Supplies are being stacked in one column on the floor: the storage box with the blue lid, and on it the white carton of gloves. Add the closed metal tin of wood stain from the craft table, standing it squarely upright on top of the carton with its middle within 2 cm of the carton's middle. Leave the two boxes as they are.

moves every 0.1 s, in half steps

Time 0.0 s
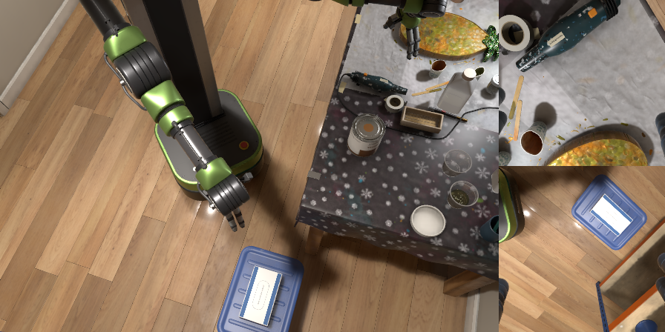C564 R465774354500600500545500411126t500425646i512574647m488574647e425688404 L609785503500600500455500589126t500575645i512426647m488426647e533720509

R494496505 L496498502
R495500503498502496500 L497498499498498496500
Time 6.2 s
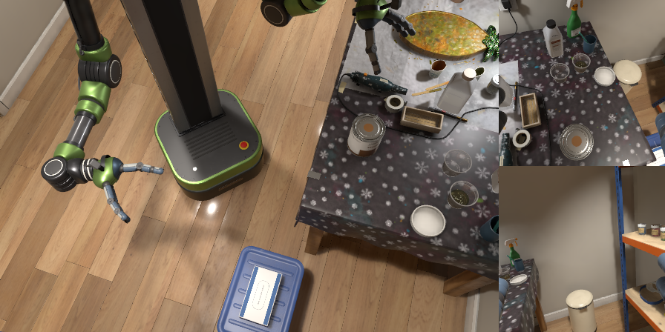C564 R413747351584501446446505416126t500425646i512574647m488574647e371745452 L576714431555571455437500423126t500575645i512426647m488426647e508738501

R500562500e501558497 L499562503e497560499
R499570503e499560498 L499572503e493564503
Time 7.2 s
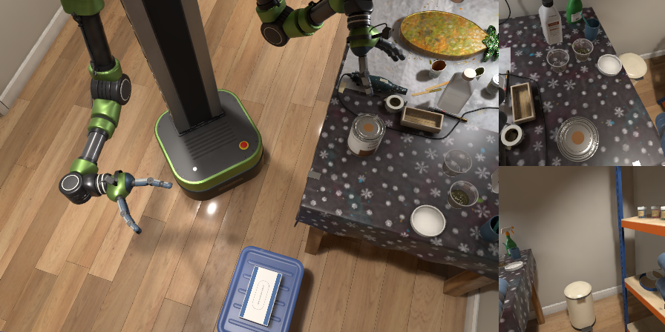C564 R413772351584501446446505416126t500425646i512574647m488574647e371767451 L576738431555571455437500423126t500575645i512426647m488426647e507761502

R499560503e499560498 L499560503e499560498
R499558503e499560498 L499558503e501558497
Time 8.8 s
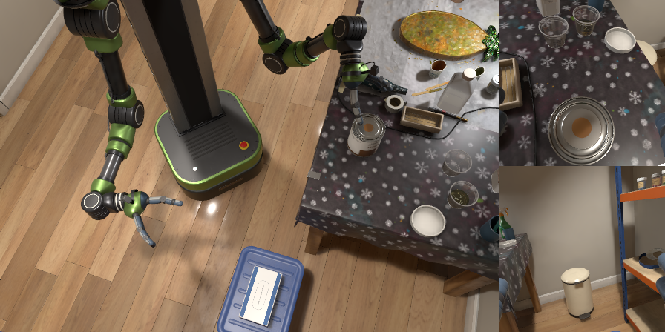C564 R413808351584501446446505416126t500425646i512574647m488574647e371804451 L575775431555571455437500423126t500575645i512426647m488426647e507798502

R499558503e500560500 L501556502e501558497
R499556503e499560498 L501556502e503558496
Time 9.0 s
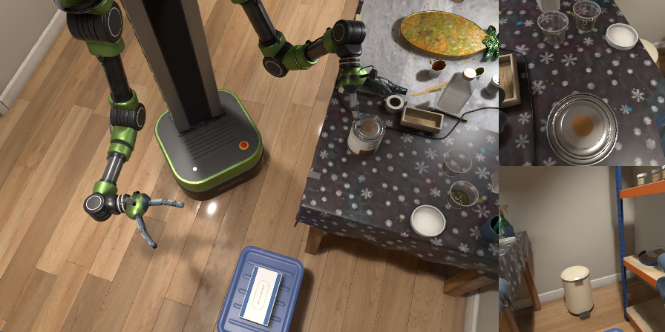C564 R413813351584501446446505416126t500425646i512574647m488574647e371809452 L576779431555571455437500423126t500575645i512426647m488426647e507802502

R498552501e499560498 L501552502e505558496
R498544501e499558498 L498546501e508554494
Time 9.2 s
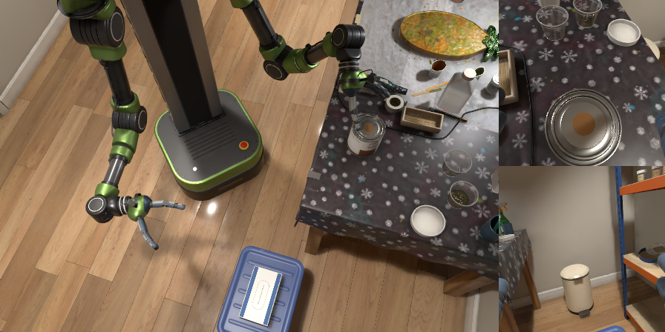C564 R413817351584501446446505416126t500425646i512574647m488574647e371813452 L576784431555571455437500423126t500575645i512426647m488426647e507807502

R498534501e499546498 L498536501e506542495
R500524500e499532498 L498524501e503530496
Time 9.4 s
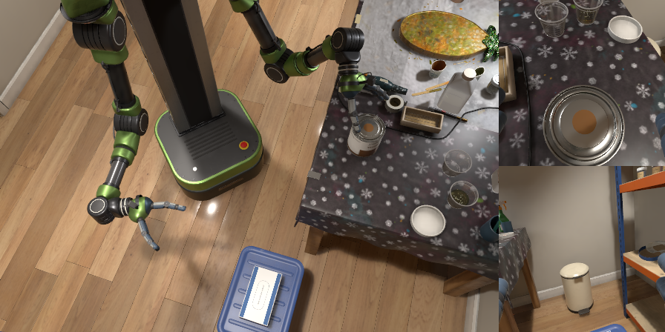C564 R413819351584501446446505416126t500425646i512574647m488574647e371817452 L576786431555571455437500423126t500575645i512426647m488426647e508811501

hold
hold
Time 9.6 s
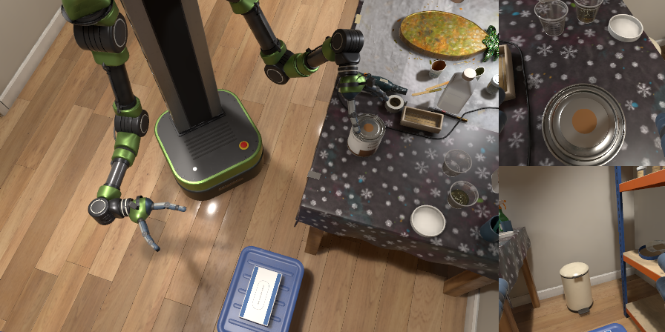C564 R413820351584501446446505416126t500425646i512574647m488574647e371819451 L576787431555571455437500423126t500575645i512426647m488426647e508812501

R499502503 L499502503
hold
hold
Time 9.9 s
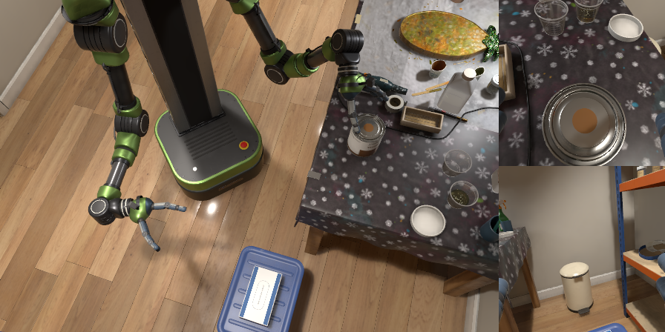C564 R413821351584501446446505416126t500425646i512574647m488574647e371819451 L576788431555571455437500423126t500575645i512426647m488426647e508813501

L496520497
L497544493500498500500
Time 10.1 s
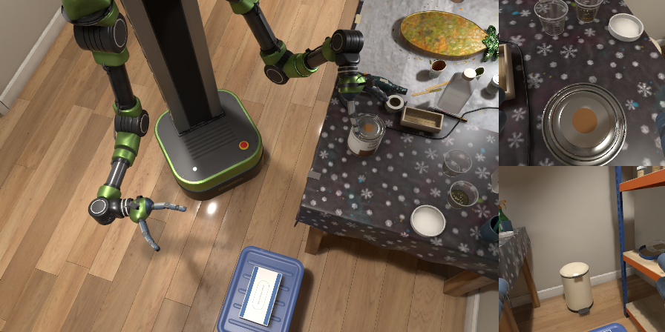C564 R413821351584501446446505416126t500425646i512574647m488574647e371819452 L576789431555571455437500423126t500575645i512426647m488426647e508813501

L496574486
L497592484
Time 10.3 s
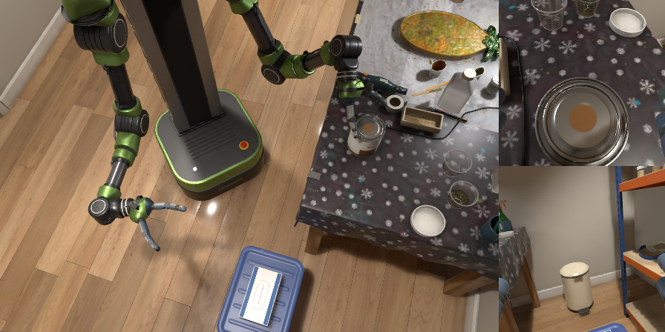C564 R413821351584501446446505416126t500425646i512574647m488574647e371819452 L575794430555571455437500422126t500575645i512426647m488426647e505814503

L499594485
L502584486
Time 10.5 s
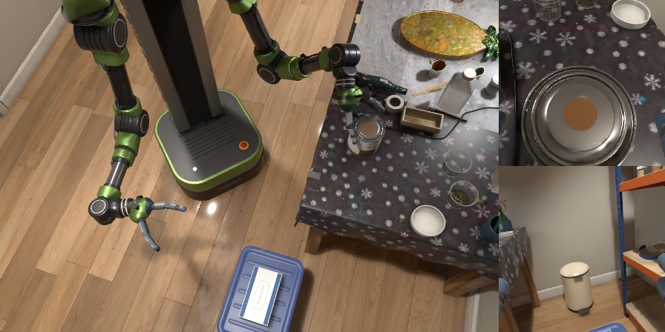C564 R413821351584501446446505416126t500425646i512574647m488574647e371819452 L575802429555571456437500422126t500575645i512426647m488426647e501816505

L504566489
L504548494
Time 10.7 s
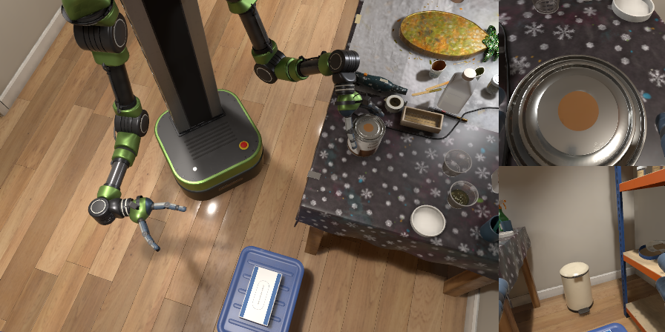C564 R413821351584501446446505416126t500425646i512574647m488574647e371819452 L576807428555571456437500422126t500575645i512426647m488426647e499817506

L503528496
hold
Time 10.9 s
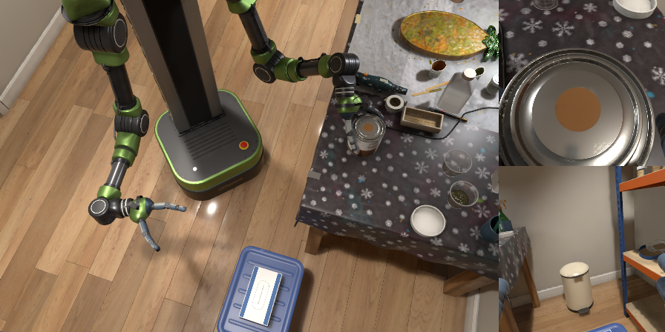C564 R413821351584501446446505416126t500425646i512574647m488574647e371819452 L576809427555571456437500422126t500575645i512426647m488426647e498818507

hold
hold
hold
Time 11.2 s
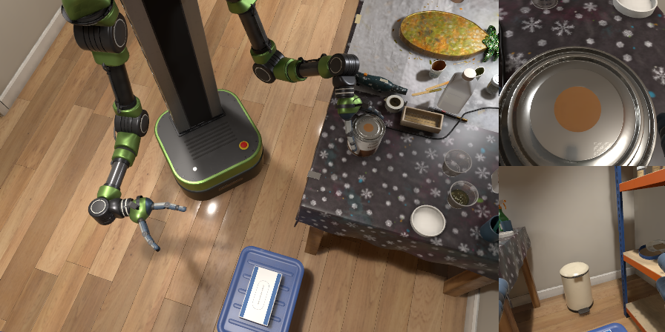C564 R413821351584501446446505416126t500425646i512574647m488574647e371819452 L576810427555571456437500422126t500575645i512426647m488426647e497818507

Lt500496500i500504500m500504500
Lt500488500i500512500m500512500
Lt500488500i500512500m500512500
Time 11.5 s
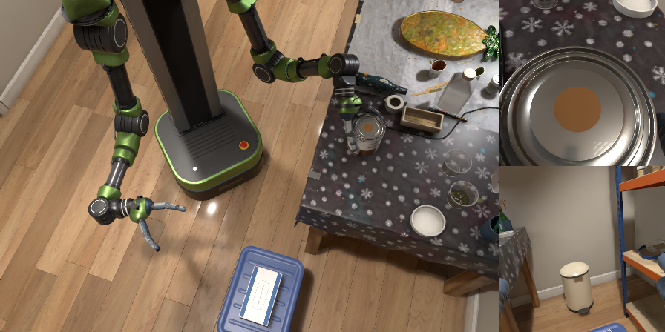C564 R413821351584501446446505416126t500425646i512574647m488574647e371819452 L576810427555571456437500422123t500571646i512431647m488431647e497818507

Lt500489500i500511500m500511500
Lt500489500i500496500m500498500
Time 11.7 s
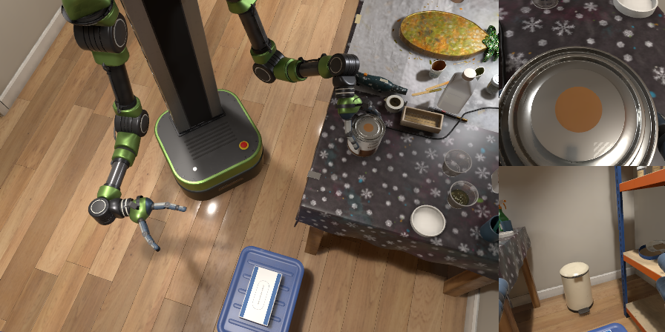C564 R413821351584501446446505416126t500425646i512574647m488574647e371819452 L576810427555571456437500422108t500563646i512437647m488437647e497818507

L498498501t500489500m500497500
Lt500499500i500503500m500503500
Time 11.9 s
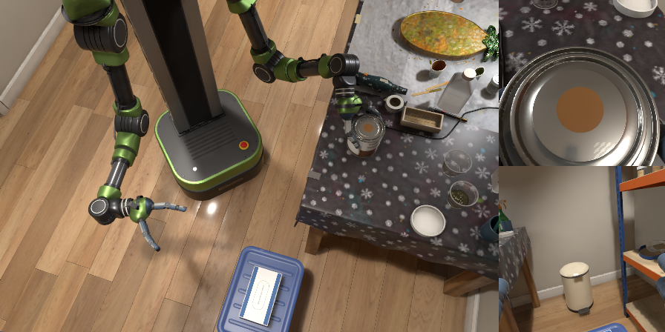C564 R413821351584501446446505416126t500425646i512574647m488574647e371819452 L576810427555571455437500422106t500557646i512433647m488435647e497818507

Lt500487502i500519502m500517502
Lt500473500i500530502m500528502
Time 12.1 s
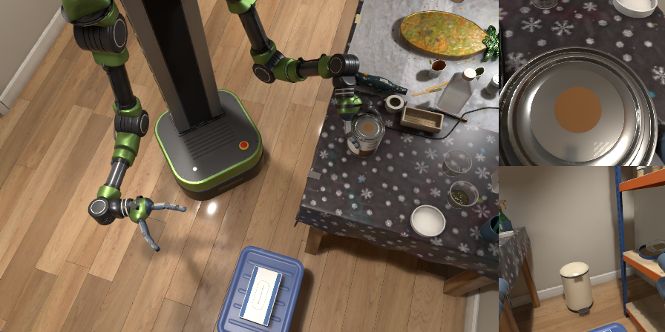C564 R413821351584501446446505416126t500425646i512574647m488574647e371819452 L576810427555571456437500422103t500557646i512438647m488437647e497818507

Lt500462497i500530501m500532501
L498496501i500527501
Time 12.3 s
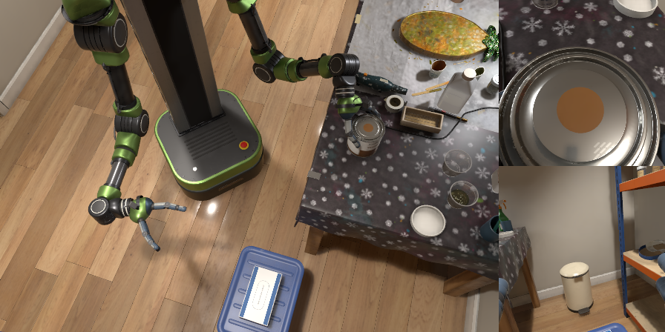C564 R413821351584501446446505416126t500425646i512574647m488574647e371819452 L576810427555571455437500422100t500556646i512440647m488439647e497818507

L498484501t500462496i500529500m500532500
L498464501
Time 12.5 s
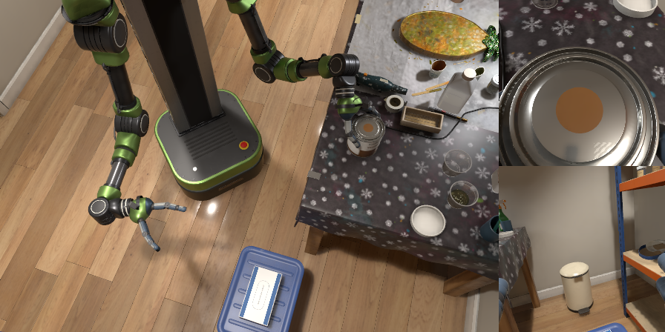C564 R413821351584501446446505416126t500425646i512574647m488574647e371819452 L576810427555571456437500422099t500556646i512439647m488439647e497818507

L495428498t500463496
L492392493
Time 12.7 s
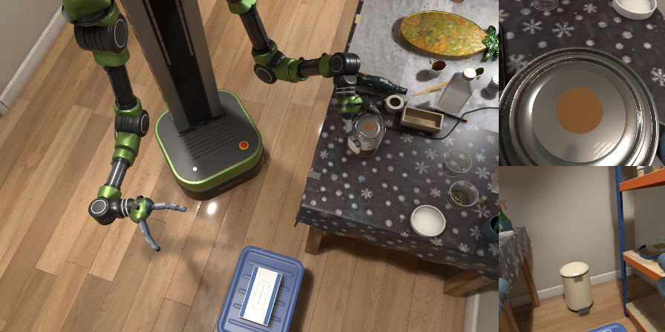C564 R413821351584501446446505416126t500425646i512574647m488574647e371820452 L576807427555571456437500422099t500556646i512440647m488439647e499817506

L485382492
L484392490
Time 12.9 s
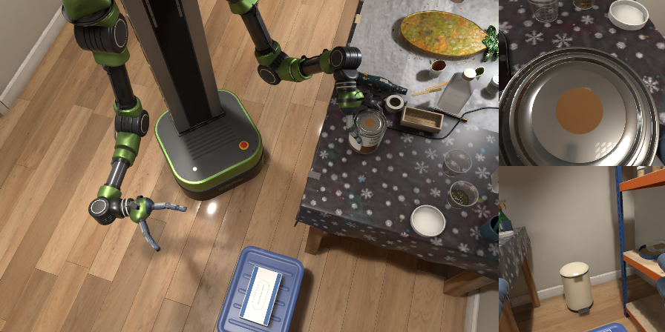C564 R413821351584501446446505416126t500425646i512574647m488574647e371820452 L576798426555571455437500422099t500556646i512440647m488439647e503815503

L486426493
hold
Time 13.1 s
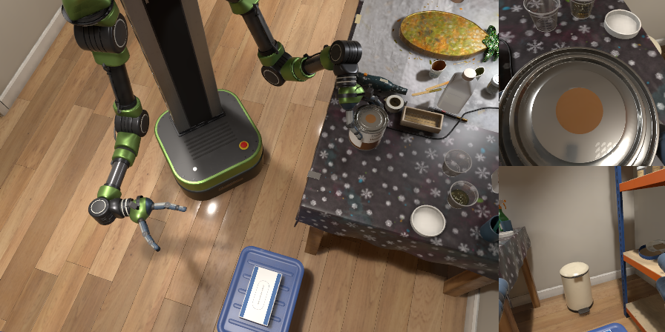C564 R413821351584501446446505416126t500425646i512574647m488574647e371820452 L574791425555571456437500422099t500556646i512440647m488439647e506813500

hold
hold
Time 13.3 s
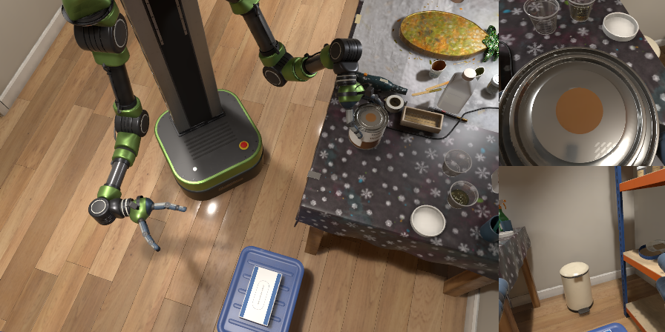C564 R413821351584501446446505416126t500425646i512574647m488574647e371820452 L574790425555571456437500422099t500556646i512440647m488439647e507813499

hold
hold
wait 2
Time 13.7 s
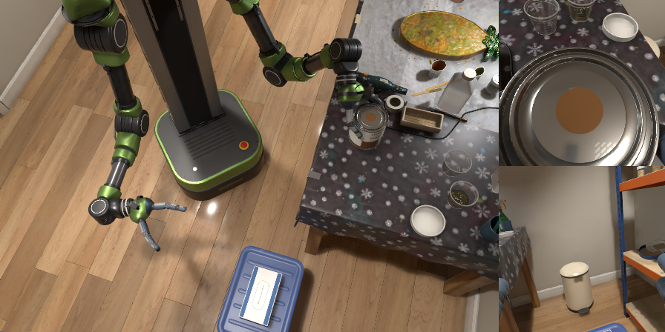C564 R413821351584501446446505416126t500425646i512574647m488574647e371820452 L574790425555571456437500422099t500556646i512440647m488439647e507813499

L484490485502502499500
L466486465502504499500
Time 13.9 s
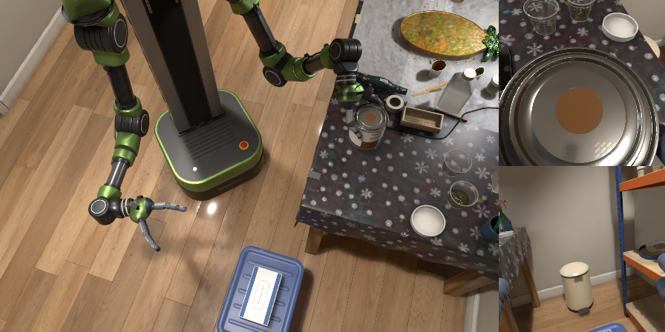C564 R413821351584501446446505416126t500425646i512574647m488574647e371820452 L574790424555571456437500422099t500555646i512439647m488439647e507813499

L440482435500506500500
L420480412500508500500
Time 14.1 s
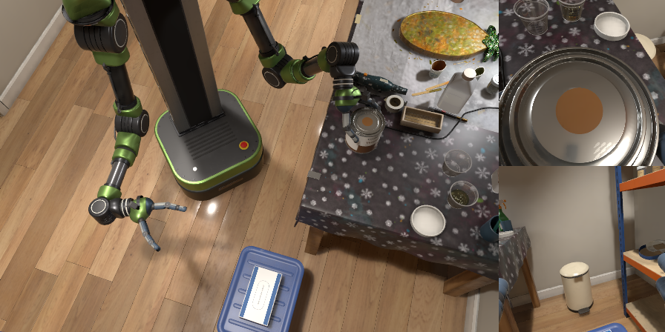C564 R413821351584501446446505416126t500425646i512574647m488574647e371820452 L570789419554571455436500423099t500555646i512439647m488439647e506812497

L406480396499510498500
L399482391499510498500
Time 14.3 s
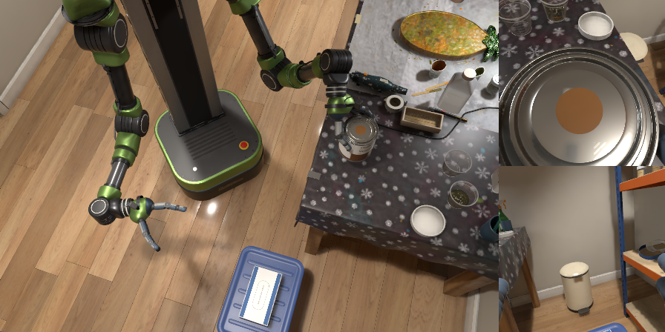C564 R413821351584501446446505416126t500425646i512574647m488574647e371820452 L563788411553571454434500425099t500555646i512439647m488439647e505812493

L397484390499510498500
L396486388500510500500
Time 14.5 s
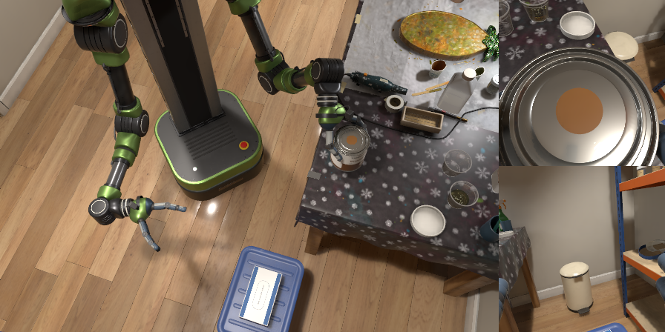C564 R413821351584501446446505416126t500425646i512574647m488574647e371820452 L555787402552571453432501426099t500556646i512440647m488439647e502811489

L398488387500510500500
L398492387498510501500
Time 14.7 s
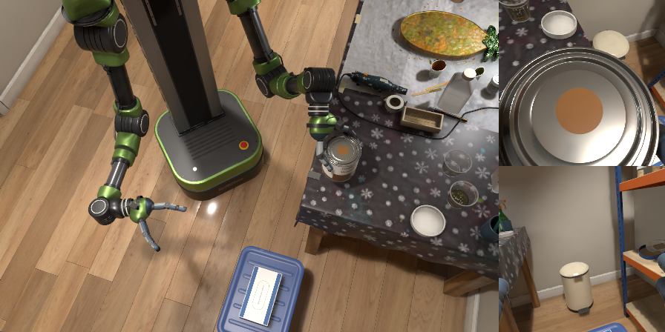C564 R413821351584501446446505416126t500425646i512574647m488574647e371820452 L547787393551571452431501428099t500556646i512440647m488439647e500810484

L398496389498510501500
L397498390498510501500
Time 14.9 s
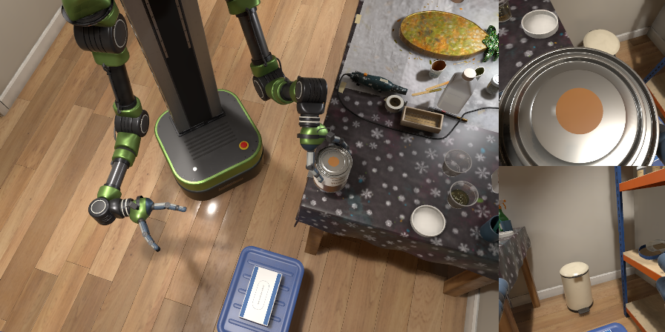C564 R413821351584501446446505416126t500425646i512574647m488574647e371820452 L540787384550571450429500430099t500556646i512440647m488439647e497808480

L397500390500510500500
L398502389499510498500
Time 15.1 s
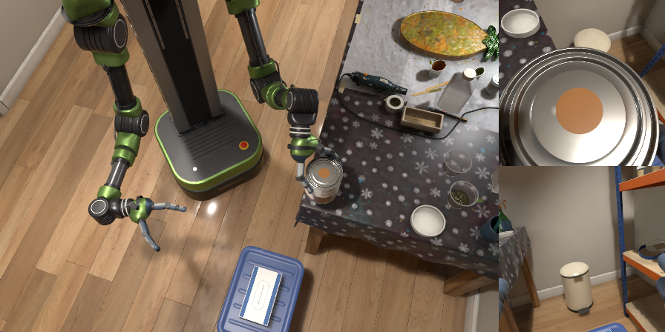C564 R413821351584501446446505416126t500425646i512574647m488574647e371820452 L532788375548571449427500432099t500556646i512440647m488439647e494807476

L398506389499510498500
L398510389497510499500
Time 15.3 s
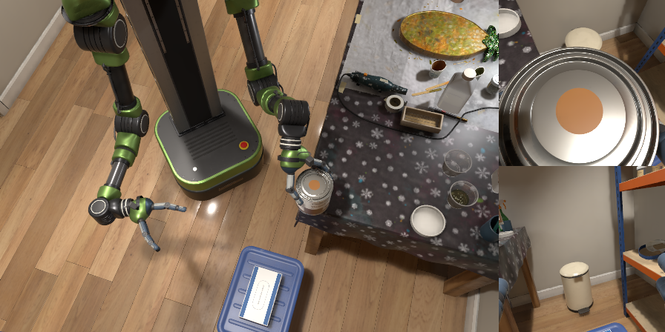C564 R413821351584501446446505416126t500425646i512574647m488574647e371820452 L525789367548571448426501433099t500556646i512440647m488439647e491805472

L399514391498510501500
L399518391498510501500
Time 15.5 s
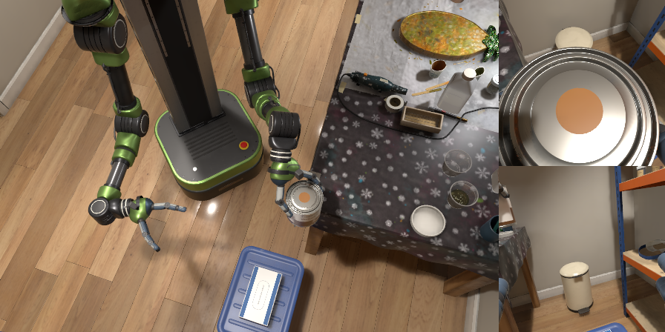C564 R413821351584501446446505416126t500425646i512574647m488574647e371820452 L517790358546571447424501435099t500556646i512440647m488439647e488802468

L402524392500510500500
L403530393500510500500
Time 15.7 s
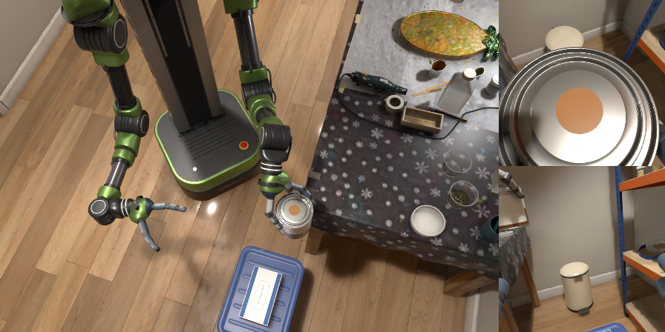C564 R413821351584501446446505416126t500425646i512574647m488574647e371820452 L510793349545571446422501437099t500556646i512440647m488439647e486800464

L405538394500512500500
L406544396498512501500
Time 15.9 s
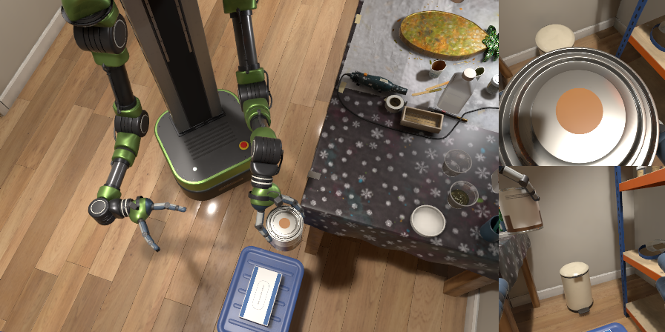C564 R413821351584501446446505416126t500425646i512574647m488574647e371820452 L502796341543571445421501439099t500556646i512440647m488439647e483797460

L410554399497512499500
L412562404497512499500
